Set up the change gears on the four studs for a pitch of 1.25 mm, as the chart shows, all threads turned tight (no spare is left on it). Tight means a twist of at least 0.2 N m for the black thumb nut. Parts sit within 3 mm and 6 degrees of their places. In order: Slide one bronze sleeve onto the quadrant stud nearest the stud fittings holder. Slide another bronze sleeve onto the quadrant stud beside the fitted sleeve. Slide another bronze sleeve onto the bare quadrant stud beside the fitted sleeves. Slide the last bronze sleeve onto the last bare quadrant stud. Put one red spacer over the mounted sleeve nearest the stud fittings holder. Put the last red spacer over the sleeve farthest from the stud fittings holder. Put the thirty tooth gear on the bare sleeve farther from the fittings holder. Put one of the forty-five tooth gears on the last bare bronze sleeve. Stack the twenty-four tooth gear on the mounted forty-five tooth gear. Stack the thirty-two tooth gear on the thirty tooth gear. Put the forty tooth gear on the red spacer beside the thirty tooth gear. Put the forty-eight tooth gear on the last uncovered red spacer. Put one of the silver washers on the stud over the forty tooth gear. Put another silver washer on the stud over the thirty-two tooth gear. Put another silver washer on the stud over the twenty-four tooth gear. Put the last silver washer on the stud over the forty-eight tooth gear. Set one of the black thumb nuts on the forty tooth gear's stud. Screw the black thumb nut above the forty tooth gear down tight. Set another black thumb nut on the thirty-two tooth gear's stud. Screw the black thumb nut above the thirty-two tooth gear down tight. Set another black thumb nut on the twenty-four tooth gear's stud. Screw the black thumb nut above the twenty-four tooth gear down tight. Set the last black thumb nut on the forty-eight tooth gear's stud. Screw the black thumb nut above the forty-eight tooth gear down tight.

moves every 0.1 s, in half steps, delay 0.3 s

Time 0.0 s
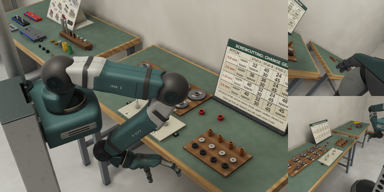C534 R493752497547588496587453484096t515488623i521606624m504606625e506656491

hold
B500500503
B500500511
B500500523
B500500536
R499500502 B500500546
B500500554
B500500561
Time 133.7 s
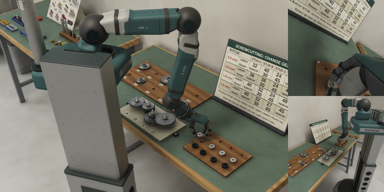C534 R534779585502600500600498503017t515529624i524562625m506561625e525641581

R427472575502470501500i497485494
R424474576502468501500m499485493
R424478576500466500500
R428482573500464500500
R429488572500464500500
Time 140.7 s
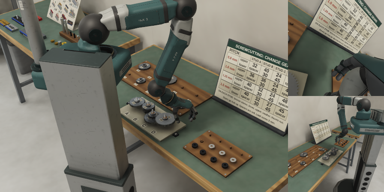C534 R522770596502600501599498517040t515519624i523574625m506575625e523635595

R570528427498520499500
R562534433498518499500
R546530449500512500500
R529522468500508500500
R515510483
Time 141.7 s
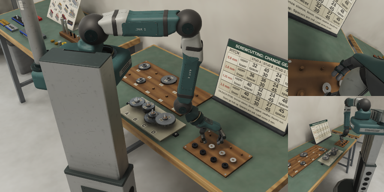C534 R547780570502600500599498489040t515519624i523574625m506575625e525640569

R500514500
R500526500
R500530500
R500526500
R500516500
hold
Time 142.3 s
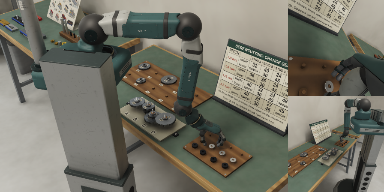C534 R546784570502600500599498489040t515519624i523574625m506575625e525643569

hold
Rt500506500i500496500m500495500
hold
R500500500i500496500
Rt500505500i500496500m500495500
Rt500504500i500496500
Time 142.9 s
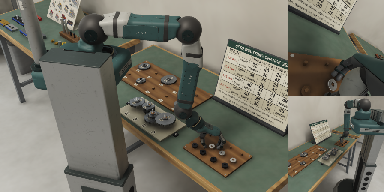C534 R546787570502600500599498489039t515519624i523574625m506574625e525647569

Rt500504500i500496500m500496500
Rt500504500i500496500m500495500
Rt500505500i500496500
Rt500505500i500496500m500495500
Rt500500499i500495500m500501500
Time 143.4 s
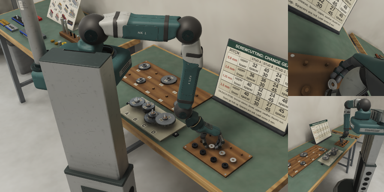C534 R546787570502600500599498489025t515526624i523567625m506566625e525647569

Rt501507498i500498499m500497499
Rt502519494i499493497m500492496
Rt503529489i498489495m500487494
Ri498487496
Ri498487496
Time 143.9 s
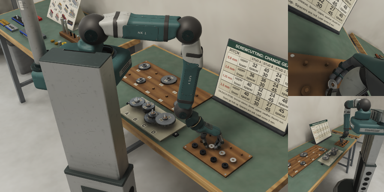C534 R546787570502600500599498489020t515528624i524563625m506563625e525647569

Rt502527490m499487495
Ri498486495m499486494
Rt503528489
hold
R500498500t503529488i497486495m499485493
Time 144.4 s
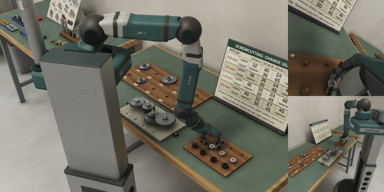C534 R546787570502600500599498489017t515531624i524563625m507563625e525647569

R500486500t503530488
R496470503
R482456518500496500500
R466450537500490500500
R448458555500484500500
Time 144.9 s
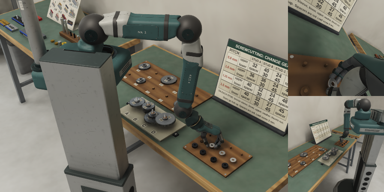C534 R546785570502600500599498489017t515531624i524563625m507562625e525646569

R437472569500480500500
R431478575500478500500
R431480575500476500500
R431478575502474501500
R431478575502474501500
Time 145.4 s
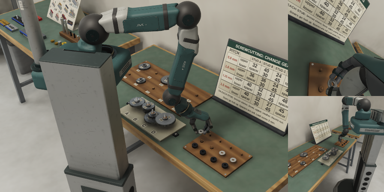C534 R534774584502600500600498502017t515531624i524563625m507563625e525636578

R430478577502470501500
R430480577500468500500
R430482577500466500500
R431484575502466501500
R432488573502466501500
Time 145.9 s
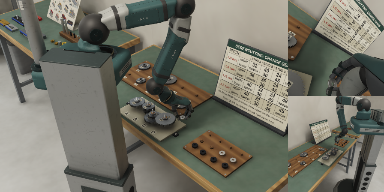C534 R516768604502600500596498528017t515531624i524563625m507563625e522635599

R433494572502464501500
R434498570500464500500t504529488i497485495
R435500568500464500500
R435500568502466501500
R435500568502466501500
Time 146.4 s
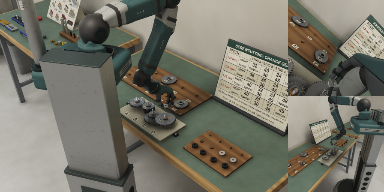C534 R498765623502600501582498558017t515531624i524563625m507563625e511634624

R438506567499466502500
R443516561499470502500
R463526539502482501500
R483532516502492501500
R496522504
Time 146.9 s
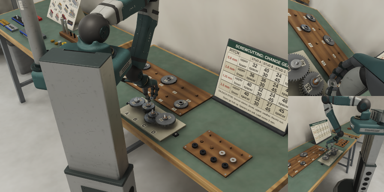C534 R482766641501600501559498581017t516531624i524563625m507562625e492634645

hold
hold
R498500499
hold
R501504498
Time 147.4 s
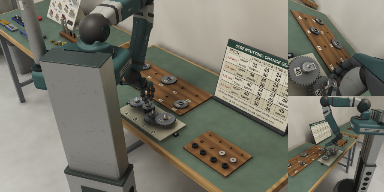C534 R478771645501600502554498584017t516531624i524563625m507562625e486639650

R503506499
R503506499
R500506500
R500506500
hold
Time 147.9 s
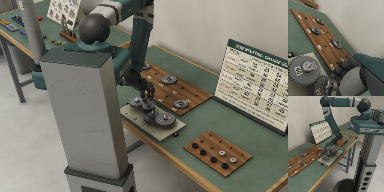C534 R478772645501600502554498584017t516531624i524563625m507562625e486640650

R501502498500500500500
hold
R500500500
hold
hold
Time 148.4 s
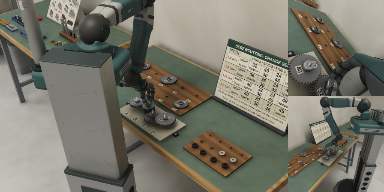C534 R478773645501600502554498584017t516531624i524563625m507562625e486641650

R500502500
R500506500
R500512500
R500516500
R500512500
hold
Rt502530488i497485494m498487495
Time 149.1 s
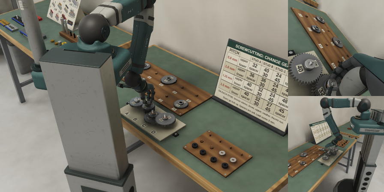C534 R478775645501600502554498584017t516531624i524563625m507562625e486643650

hold
hold
R501504498
Rt500520493i499490496m500493497
Rt500505499i500498500m500498500
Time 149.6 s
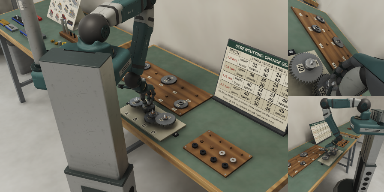C534 R478776645501600502554498584016t517531624i523563625m505561624e486644650

Rt500499500i500502500m500502500
Rt500497499i500504500m500504500
Rt500494500i500507500m500508501
Rt499494500i500507500m501510502
Rt498496500i500503500
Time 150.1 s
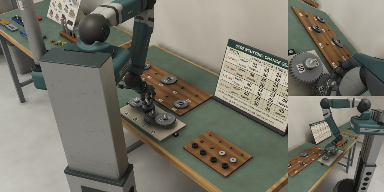C534 R478776645501600502554498584020t517528625i524564625m505561623e486644650

Rt498499500m501503501
R500496500m501500501
R500490500
R500480500
R500470500
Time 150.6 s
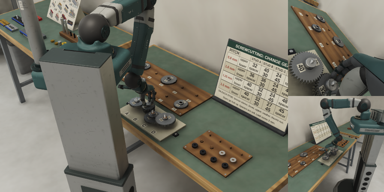C534 R478776645501600502554498584033t515523624i524570625m506571625e486644650

R506464492500504500500t500497500i500504500m500504500
R529466470500516500500
R551472447500528500500t500497500
R562486433500534500500
R567496428500536500500
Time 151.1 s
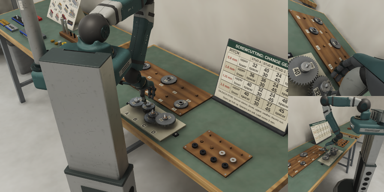C534 R479769643501600502556498583036t515522624i524572625m507572625e487638649

R567500428500538500500
R568502427500538500500
R571502426498538499500
R571502424498538499500
R572506422498538499500
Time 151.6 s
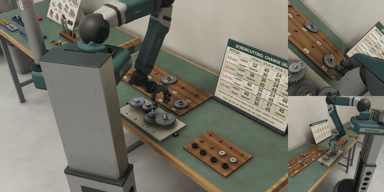C534 R496766625501600502580498559040t515520624i524574625m507574625e506636632

R573510420498536499500
R574510418498536499500
R576510415498534499500
R576512415498532499500
R575512417499530497500
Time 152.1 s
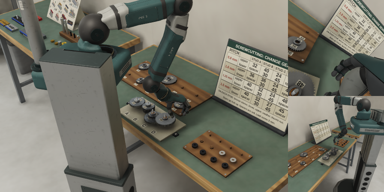C534 R515768604501600501596498528040t515520624i524574625m507574625e520635605

R575510417499528497500
R575512417500526500500
R572514418499522502500
R572518418498520499500
R569526420498518499500
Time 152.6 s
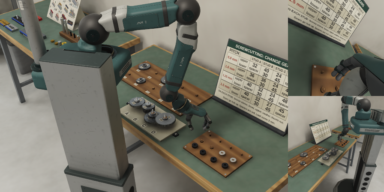C534 R535771582502600501600498500040t515520624i524574625m507574625e525633580

R562532430500516500500
R546530449500510500500
R528522467498506499500
R511510483
hold
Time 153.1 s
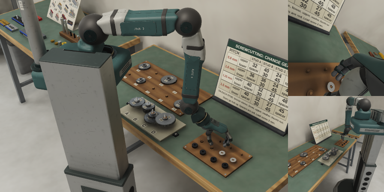C534 R553778562501600500598499482040t515520624i524574625m507574625e524637564

hold
R500514500
R500528500
R500530500
R500526500
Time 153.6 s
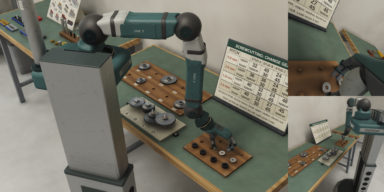C534 R556781559502600499598498481040t515520624i524574625m507574625e523640561

R500516500
hold
Rt500506500i500496500m500495500
hold
Ri500496500m500495500
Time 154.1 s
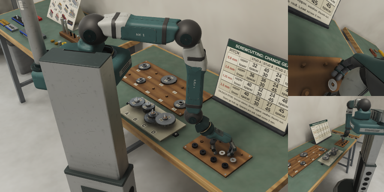C534 R556787559502600499598498481040t515519624i524574625m507574625e523647561

Rt500505500i500496500m500494500
Rt500505500i500496500m500495500
Ri500496500m500494500
Rt500505500i500496501m500494500
Rt500505500i500496501m500494500
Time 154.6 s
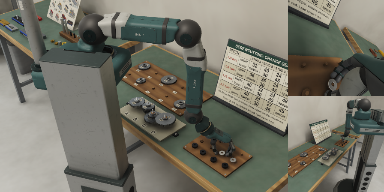C534 R556787559502600500598498481028t515525625i524568625m507567626e523647561

Rt500501500i500495500m500499500
Ri500493499m500500499
Rt500504499i500498499m500497499
Rt501516496i499494498m499491497
Rt503528491i498489496m499486495
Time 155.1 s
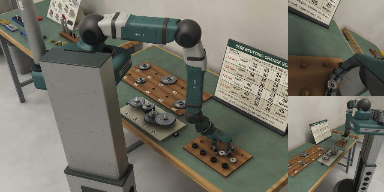C534 R556787559502600499598498481021t515527625i524563626m507562626e523646561

Rt504535486i497484494m499483492
hold
Ri497484494
hold
Ri497483494
